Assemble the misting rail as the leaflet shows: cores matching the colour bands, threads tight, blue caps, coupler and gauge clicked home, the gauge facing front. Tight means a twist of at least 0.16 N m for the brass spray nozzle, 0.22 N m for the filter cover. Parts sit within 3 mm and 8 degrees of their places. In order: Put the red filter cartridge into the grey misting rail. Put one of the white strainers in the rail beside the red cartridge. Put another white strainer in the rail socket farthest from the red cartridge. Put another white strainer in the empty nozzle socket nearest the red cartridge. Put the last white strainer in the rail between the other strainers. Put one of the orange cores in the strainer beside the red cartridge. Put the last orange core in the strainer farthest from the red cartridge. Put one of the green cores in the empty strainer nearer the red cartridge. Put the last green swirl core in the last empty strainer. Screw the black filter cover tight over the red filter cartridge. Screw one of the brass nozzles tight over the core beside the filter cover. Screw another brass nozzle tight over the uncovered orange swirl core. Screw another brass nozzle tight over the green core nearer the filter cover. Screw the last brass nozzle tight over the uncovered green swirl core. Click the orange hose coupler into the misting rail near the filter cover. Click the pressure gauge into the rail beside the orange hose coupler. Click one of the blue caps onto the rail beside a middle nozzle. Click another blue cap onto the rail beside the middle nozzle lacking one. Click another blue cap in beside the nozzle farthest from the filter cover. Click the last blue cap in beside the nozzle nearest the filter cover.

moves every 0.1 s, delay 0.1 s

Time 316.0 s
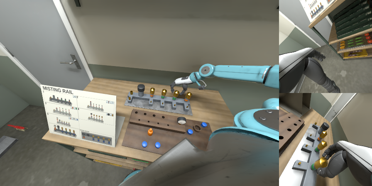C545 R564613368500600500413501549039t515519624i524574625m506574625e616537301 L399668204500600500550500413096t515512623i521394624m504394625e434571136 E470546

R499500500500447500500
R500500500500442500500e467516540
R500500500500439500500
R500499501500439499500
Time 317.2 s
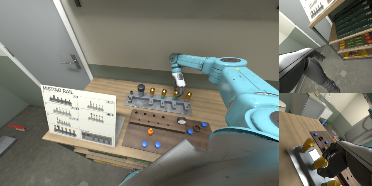C545 R564613369499600500519500402039t515519624i524574625m506574625e582548331 L399668204500600500550500413096t515512623i521394624m504394625e434571136 E470546

hold
Rt500505500i500495500m500495500
hold
R500501500500501500500t500505500m500495500
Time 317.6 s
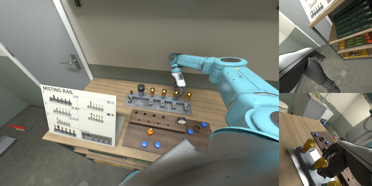C545 R564613369500600500519500402035t515521624i524572625m506572625e582548331 L399668204500600500550500413096t515512623i521394624m504394625e434571136 E470546

Rt500504500i500495500m500495500
R500500500500501500500t500499500m500495500
R500500500500503500500i500495500m501500500
R500500500500511500500t501508498i499497499m500497498
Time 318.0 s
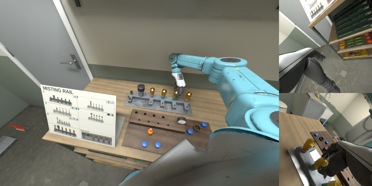C545 R564613369500600500518500402029t515524624i524568626m506568626e582548331 L399668205500600500550500413096t515512623i521394624m504394625e434571136 E470546

R500500500500521500500t502518496i499494498m500493497
R500500500500537500500t502521494i499492497m499490496
R500500500500551500500t502519495i499491497e521498488
R500500500500558500500t502520495i498490497m500490497
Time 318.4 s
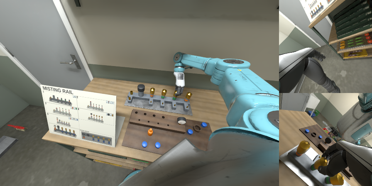C546 R564613368500600500487500401026t515526624i524567625m506567625e584549330 L399668204500600500550500413096t515512623i521394624m504394625e434571135 E470546

R500500500500559500500t502522494i498489497m500490497
R500500500501559501500
R500500500501559501500
R500500499500559501500
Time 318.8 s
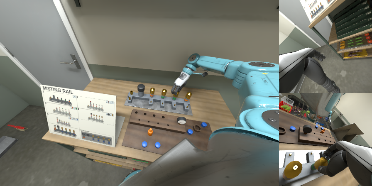C545 R564613369501600500412501453025t515526624i524567625m506567625e599547320 L399668204500600500550500413096t515512623i521394624m504394625e434571136 E470546

R500500499500558500500
R500500500500553500500
R500500499500547501500
R500500499501542501500
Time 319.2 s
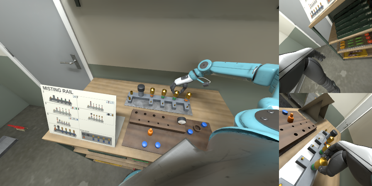C545 R564613369501600499405501531025t514526624i524566625m506567625e613540305 L399668204500600500550500413096t515512623i521394624m504394625e434571136 E470546

R500500500500536500500
R500500500500531500500e506495490
R500500499500529500500
R500500499500529500500
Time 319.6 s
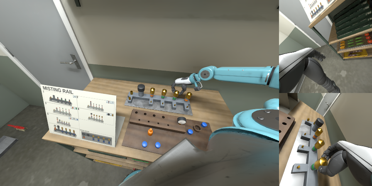C545 R564613368501600500432501574025t514526624i524567625m506567625e617535298 L399668204500600500550500413096t515512623i521394624m504394625e434571136 E470546

R500500499500530500500
R500500500500531500500
R500500500500532500500
R500500500500536500500
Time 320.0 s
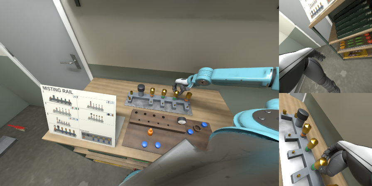C545 R564613368500600500469500595025t514527624i524567625m506567625e618535297 L399668204500600500550500413096t515512623i521394624m504394625e434571135 E470546

R500500500500546500500t504522493m500489496
R500500500500554500500
R500500500500558500500
R500500500499559500500e468520539
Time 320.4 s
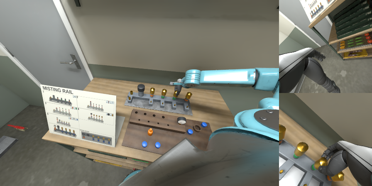C545 R564613368499600500536500593025t514526624i524567625m506567625e614539304 L399668204500600500550500413096t515512623i521394624m504394625e434571136 E470546

R500500500499560499500
R500500500499560499500
R500500500499560499500
R500500500499560499500e465512525
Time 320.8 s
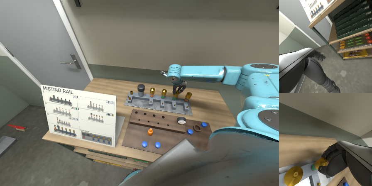C545 R564614369499600501594501534025t514526624i524566625m506567625e601547319 L399668205500600500550500413096t515512623i521394624m504394625e434571136 E470546

R500500500499560500500
R500500500499551500500e476502515
R499500500499529500500
hold
